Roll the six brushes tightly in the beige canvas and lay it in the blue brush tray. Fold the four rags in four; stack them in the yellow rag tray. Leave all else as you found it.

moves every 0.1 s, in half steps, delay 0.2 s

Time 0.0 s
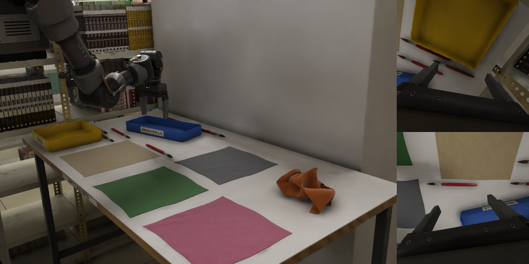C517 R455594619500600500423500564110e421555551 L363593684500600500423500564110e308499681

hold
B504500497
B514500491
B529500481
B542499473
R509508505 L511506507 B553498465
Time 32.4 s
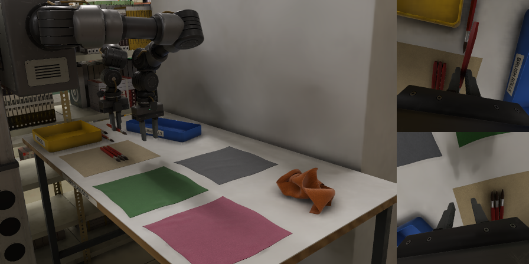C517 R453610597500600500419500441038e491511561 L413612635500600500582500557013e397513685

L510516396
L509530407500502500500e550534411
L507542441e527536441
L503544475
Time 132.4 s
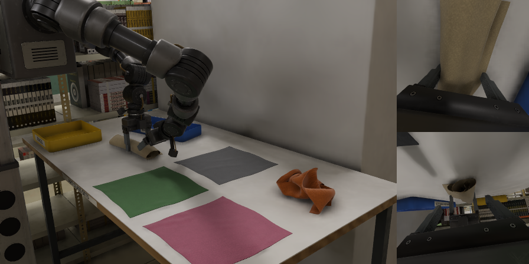C517 R453614595451555568423508437101e493536499 L436627622499600499575501566086e408524664

L506504505498500501506
L506504505
L505504506498500501507
L505504506
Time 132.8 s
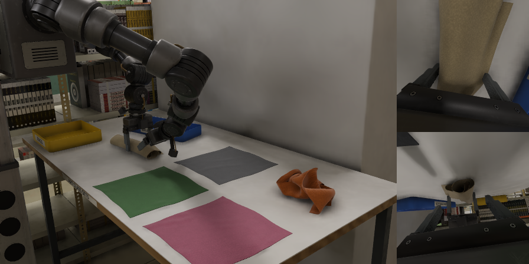C517 R453614595451555568423508437101e493536499 L437627622499600499575501566097e408524664

L505504506498500501506
L504504505
L504504505
L502504503
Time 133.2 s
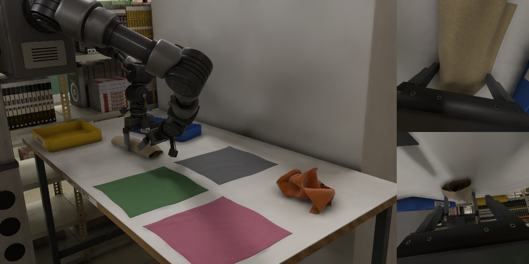C517 R453614595451555568423508437101e493536499 L438627623499600499575501566110e408524664

hold
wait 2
L499496498
L498486497500500500496
L498478497502500499500
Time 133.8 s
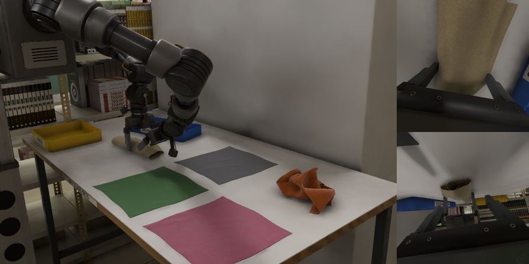C517 R453614595451555568423508437101e493536499 L439627624499600499575501566110e408524664

L496476495503500498487
L494482495
L489490493500500500484
L486496488
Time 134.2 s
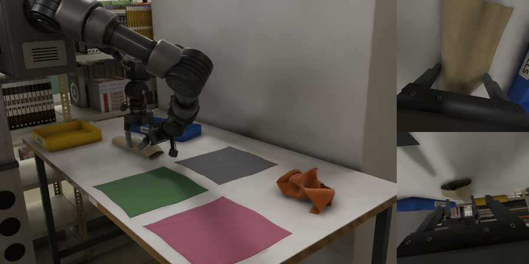C517 R453614595451555567423508437101e493536499 L438623623500600500575500566097e408522665

L485496487500500500491
L487496487
L490498490
L494506495
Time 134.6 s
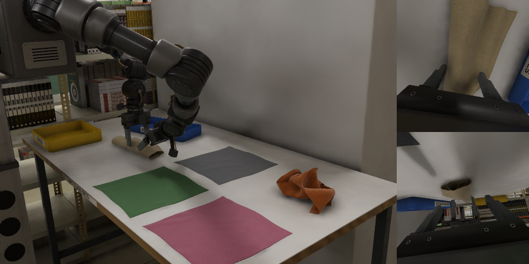C517 R453614595451555567423508437101e493536499 L436622621500600500575500566074e408522666

L496512498
L500520500
L500522500e501508492
L500520500
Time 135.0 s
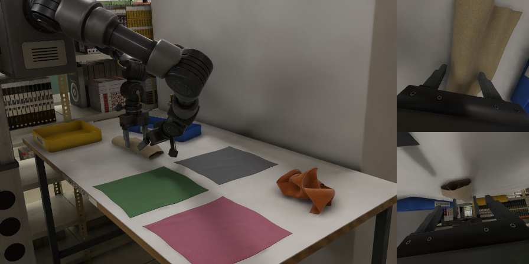C517 R453614595451555568423508437101e493536499 L435623620500600500575500566074e408523665

L500514500
L500508500
hold
hold
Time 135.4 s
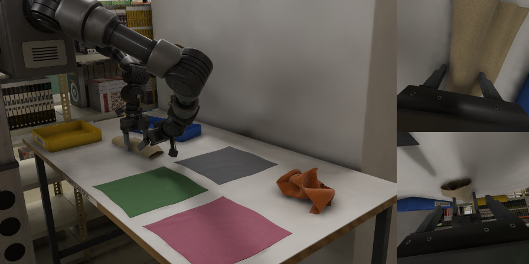C517 R453614595451555568423508437101e493536499 L435627620500600500575500566074e408524664

L500500500500500500493
hold
hold
hold
L498500501500500500493
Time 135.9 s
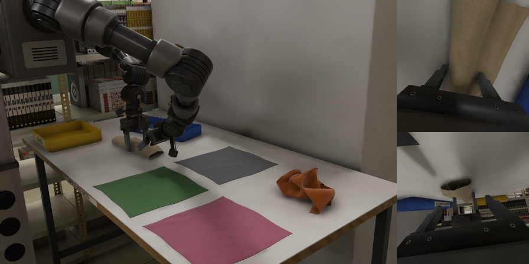C517 R453614595451555568423508437101e493536499 L435627620500600500575500566067e408525664

hold
hold
hold
hold
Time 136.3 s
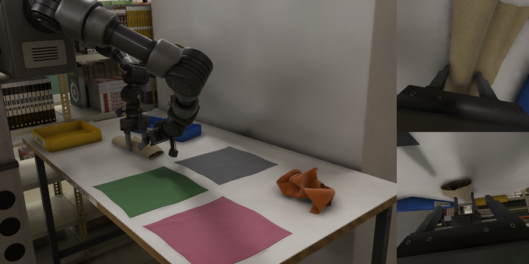C517 R453614595451555568423508437101e493536499 L435627620500600500575500566060e408525664

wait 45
L500500500500500500490
L500500500500500500490
L499500498500500500490
L499500498500500500503
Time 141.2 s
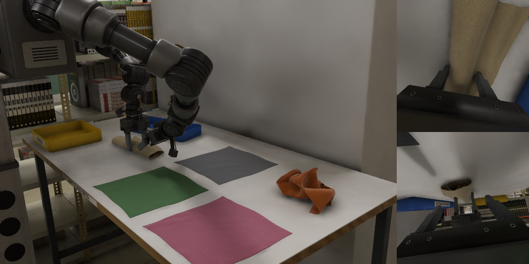C517 R453614595451555568423508437101e493536499 L435627620500600500575500566050e408525664

L500500500500500500495
L500498500500500500493
hold
L500500500
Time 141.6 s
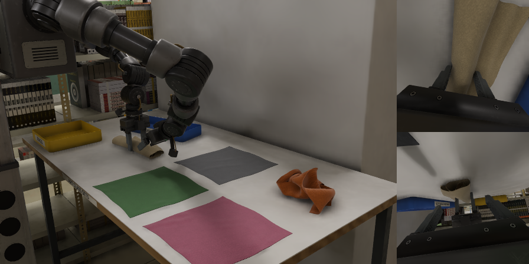C517 R453614595451555568423508437101e493536499 L435627620500600500575500566053e408525664

hold
L500500500500500500490
L500500500500500500490
L500500500500500500490
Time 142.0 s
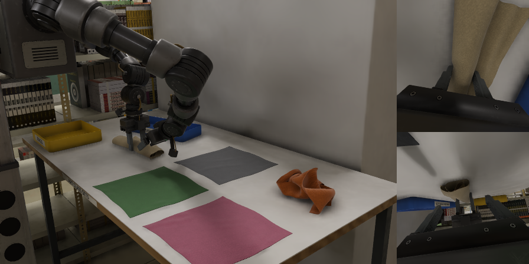C517 R453614595451555568423508437101e493536499 L435627620500600500575500566046e408525664

hold
L500500500500500500490
L500500500500500500490
L492502493497500502495
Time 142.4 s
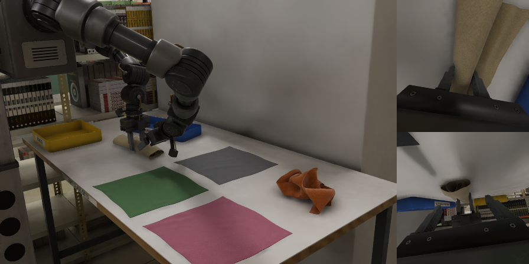C517 R453614595451555568423508437101e493536499 L435627620500600500575500566037e408525664

hold
L497502500500500500490
L500502500500500500490
L500502500500500500490
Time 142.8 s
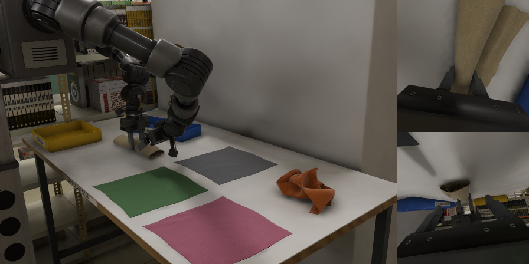C517 R453614595451555568423508437101e493536499 L435627620500600500575500566036e408524664

hold
hold
hold
hold
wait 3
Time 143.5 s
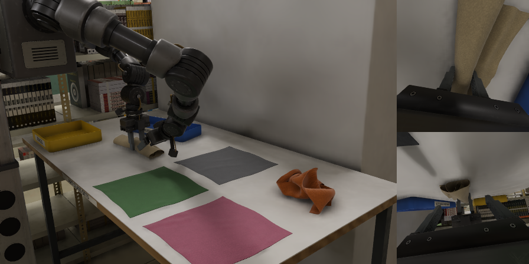C517 R453614595451555568423508437101e493536499 L435627620501600500575499566035e408525664

hold
hold
hold
hold
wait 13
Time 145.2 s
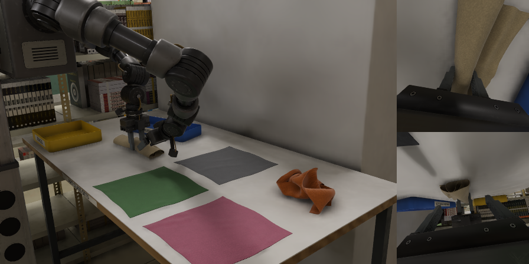C517 R453614595451555568423508437101e493536499 L435627620501600500575499566035e408524664

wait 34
L498498501
L498494501
L500488500
L500484500
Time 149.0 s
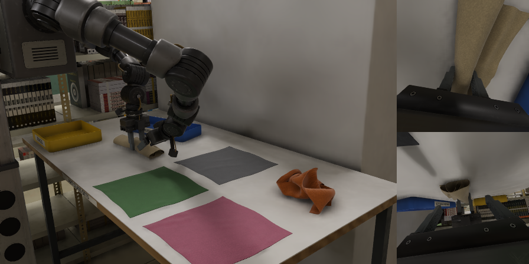C517 R453614595451555568423508437101e493536499 L435627620500600500575500566035e408524664

L500486500
L500490500
hold
L500496500
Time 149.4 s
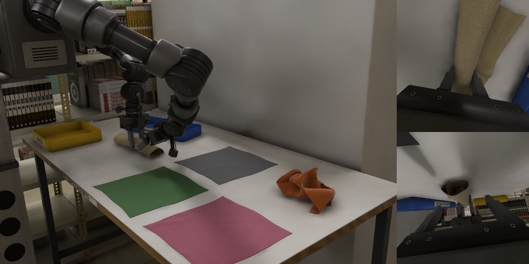C517 R453614595451555568423508437101e493536499 L435625620500600500575500566035e408523665

hold
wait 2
L501494502
L501488502
L502482503
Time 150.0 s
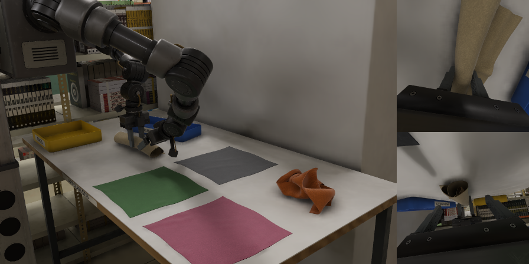C517 R453614595451555568423508437101e493536499 L435624620500600500575500566035e408522665

L502478503
L504476502
L504476502
L504480502
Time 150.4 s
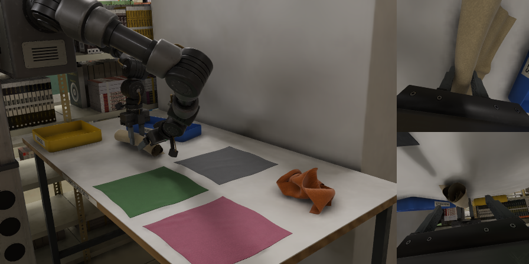C517 R453614595451555568423508437101e493536499 L435621621500600500575500566035e408521666

L501484502
L500492500
hold
hold
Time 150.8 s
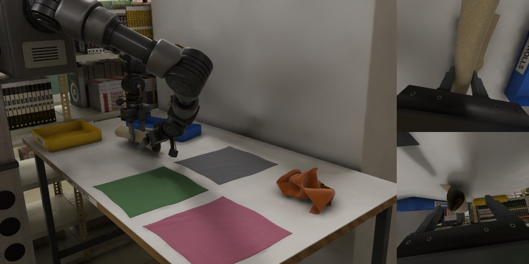C517 R453614595451555568423508437101e493536499 L436617621500600500575500566035e409518666

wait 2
L494492515500498500500
L489484529497498500500
L485478539496496498500
L488480540496496498500
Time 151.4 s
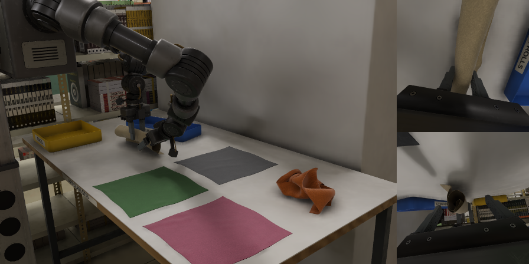C517 R453614595451555568423508437101e493536499 L436616622500600500575500566035e408517667

L492484542499494498500e478478537
L495486542497492500500
L497490542497490500500
L500492543496488501500
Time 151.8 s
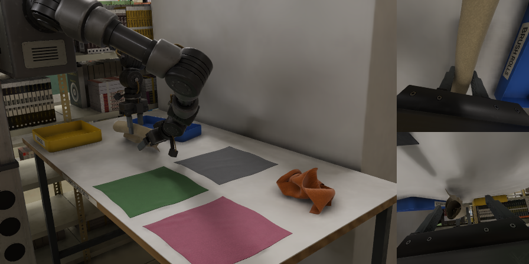C517 R453614595451555567423508437101e493536499 L434613630502600498573500569035e403514675

L503496543498486501500
L507496545498486501500
L510498543498486501500
L513498543496488501500
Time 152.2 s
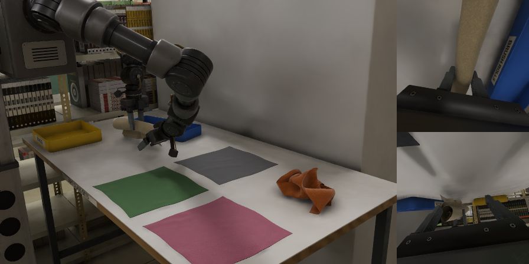C517 R453614595451555568423508437101e493536499 L434611638501600496567502574035e399512681

L516500541496492501500
L518502539497498502500
L521502537497500502500
L524502537497500502500
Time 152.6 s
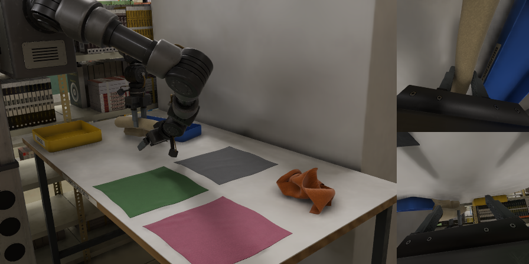C517 R453614595451555568423508437101e493536499 L436611646501600494561504579035e395511685

L525502536497500502500
L525502536497500502500
L526502533497500502500
L526502533497500502500
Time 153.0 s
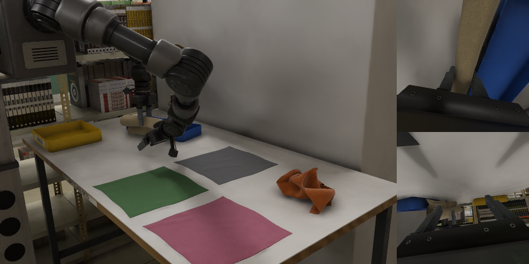C517 R453614595451555568423508437101e493536499 L441612654499600491561507579035e395511685

L525502532497500502500
L525502532497500502500e519496482
L523504530497500502500
L523506530497500502500
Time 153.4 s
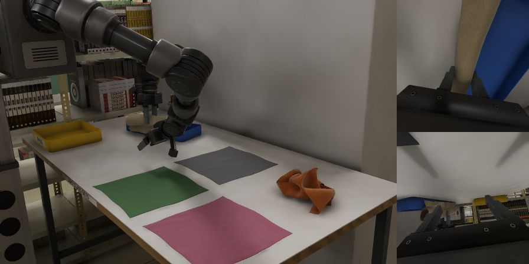C517 R453614595451555567423508437101e493536499 L446612660497599489561511579035e398511683

L521512527
L518516524
L516518521
L513518520
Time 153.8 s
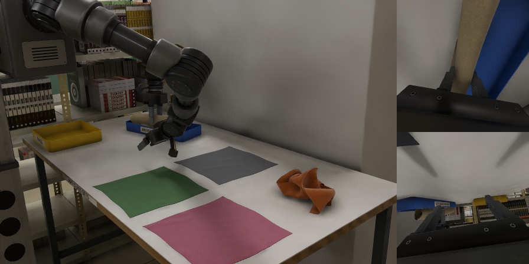C517 R453614595451555567423508437101e493536499 L450614666495599487560514578035e401512678

L513514517502500499500
L513514517503500498500
L513514517505500496500
L512514516506500495500
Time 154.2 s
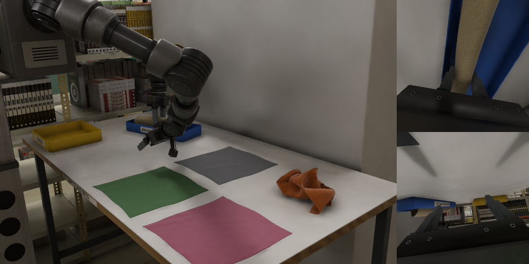C517 R453614595451555567423508437101e493536499 L454617670495599487561513579035e405516673

L511514514506500495500
L511514514506500495500
L511516514506500495500
L510516513506500495500
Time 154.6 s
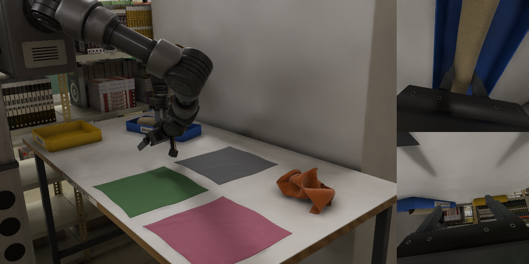C517 R453614595451555567423508437101e493536499 L456620673498600490561509579035e405517671

L507516509506500495500
L506514508506500495500
L505512509505500496500
L503510508505500496500
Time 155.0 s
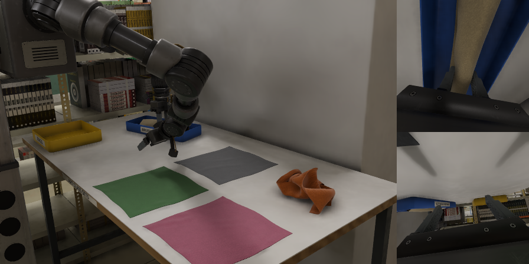C517 R453614595451555568423508437101e493536499 L458623676501600494561504579035e406520670

hold
hold
L501502502
hold
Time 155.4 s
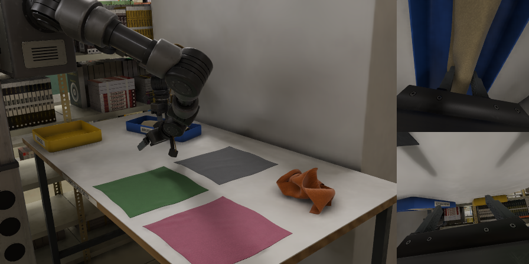C517 R453614595451555568423508437101e493535499 L459625677503600497561500579035e405521669

hold
hold
L500502500509500495500
L499502498520498490500
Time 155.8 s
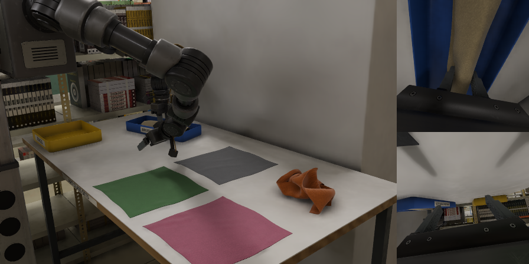C517 R453614595451555568423508437101e493536499 L459625677503600497561500579035e405521669

L499500498523498484500
L497498500524500482500
L497496500522500483500
L499494498522500483500e489490519
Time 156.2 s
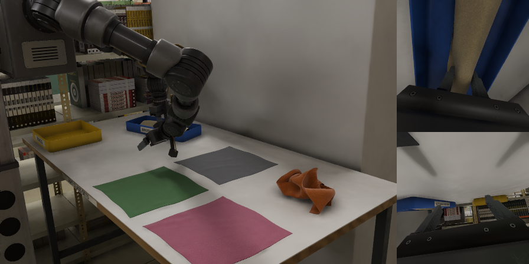C517 R453614595451555568423508437101e493536499 L459625677510599509560486579035e403520674

L498494497522498483500
L498494497521500484500
L499496498514500489500
hold
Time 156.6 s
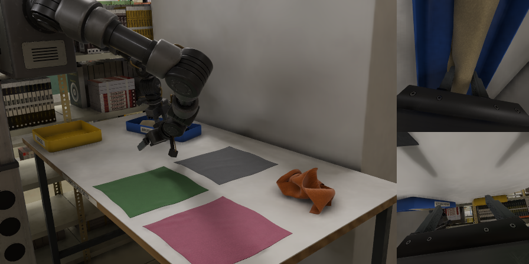C517 R453615595451555568423508437101e493536499 L458624676522595524557468576035e400518678

hold
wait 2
L500500500500500500510
L499502498498500501504
L498502497498500504509
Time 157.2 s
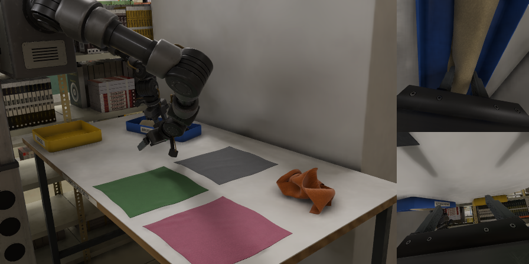C517 R453614595451555568423508437101e493536499 L458624676525593528556463574035e399518679

L496502495495500506500
L495502494492500506510
L494504492492500506500
L494504492492500506507
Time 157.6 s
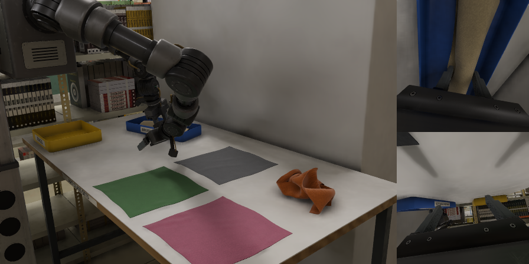C517 R453614595451555568423508437101e493536499 L458623676523594526557465575048e400518678

L494502492491500507500
L494502492489500509507
L495498494489500509500
L495498494489500509510
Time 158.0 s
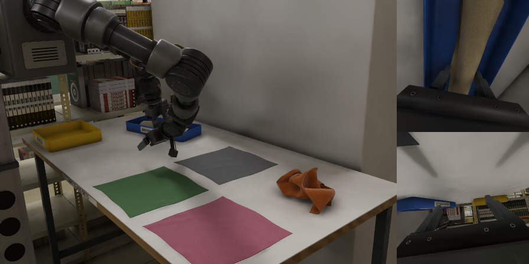C517 R453614595451555567423508437101e493536499 L457624675518596521558472577061e400518678

L499494498489500511500
L502488503487500513504
L505478504485500514500
L501468502485500514500
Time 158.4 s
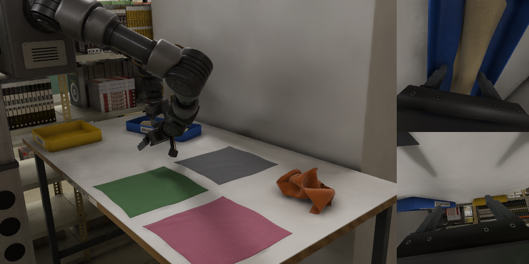C517 R453614595451555567423508437101e493536499 L456623674511598513560483578076e400518677

L499456498489500511500
L496448498491500507494
L492440493492500506500
L490438490492500506500e495452516
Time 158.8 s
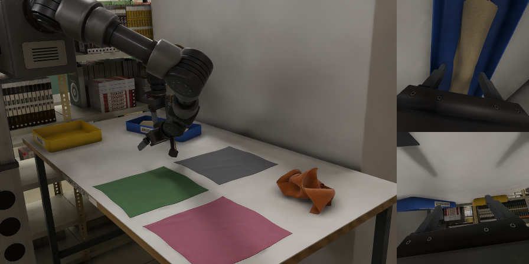C517 R453614595451555568423508437101e493536499 L456617674503600504561495579076e403514676

L493458491
L496482495
hold
hold
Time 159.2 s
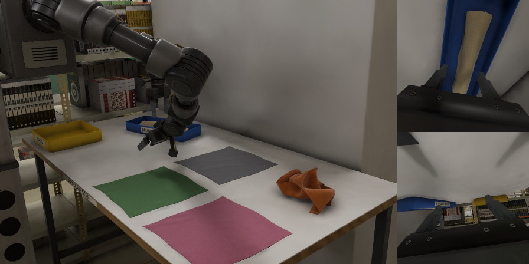C517 R453614595451555568423508437101e493536499 L455607672500600500561500579070e402506679

hold
hold
hold
R495490496492500496496 L483488491500502500497
R488480494485500491500 L465476481500506500500
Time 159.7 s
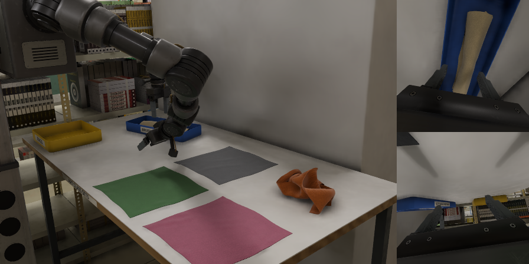C517 R453614595451555567423508437101e493536499 L455607672500600500561500579070e402506679

R481468492476500486495 L444460470500508500500
R474464490471502482495 L432452464498510501493
R474460490470502480500 L424450460498512501500
R474462490470502480495 L424456458498512501500e464466535
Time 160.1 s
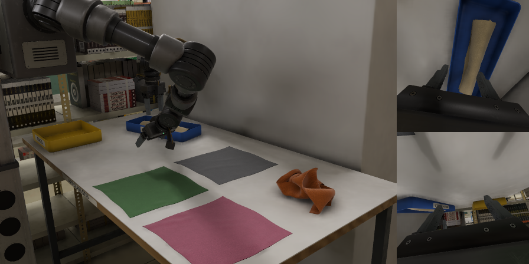C517 R451610594455565561423505437092e495532500 L448601668500600501564499577061e398503684

R472464494470500480500 L419468454500512500500e468472530
R468468497470502480495e518452595 L418478453500510500496
R457468503468502479500e510450624 L414488451498510501500
R449470509470502478495e497448649 L414494451498508501500
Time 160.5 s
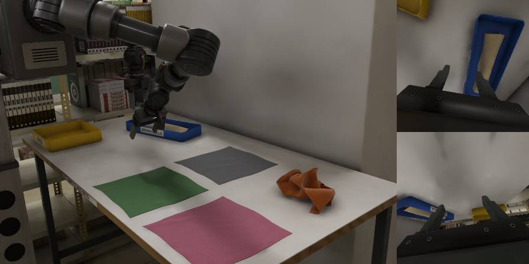C517 R445603592465581547422503437082e499524508 L432594660501600501570499571056e390496692

R441476515470502478500 L414500451498508501500
R438478518468502479495 L415498449498510501496
R436480519468502479500 L415498449498510501500
R436482519468502479495 L416498451501508502500
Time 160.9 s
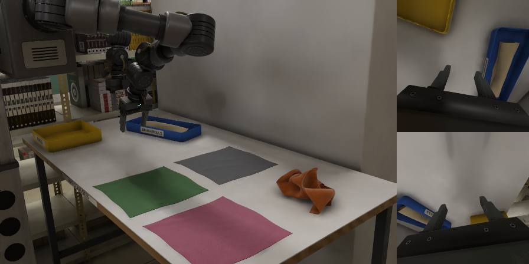C517 R435598594479593529422502438072e500514535 L415592650501600500574499567052e386496695

R435482520470504478500 L415498449501508502500
R436480519471504479495 L418498450498508501500e524504482
R448482515477504483500 L431498460498508501500e526500478
R463488511483502488495e428466571 L454498473500506500497
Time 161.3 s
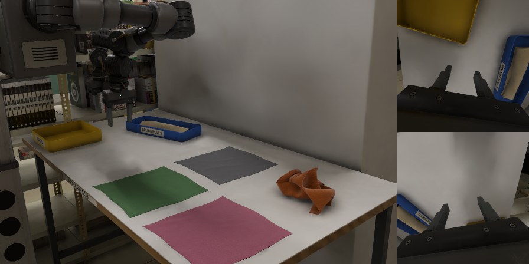C517 R423594598493599510421501439062e485504570 L399592640500600500578499563052e387498694

R481494505e455472540 L477498483
R496500501496500498495 L492500493
hold
R500500500
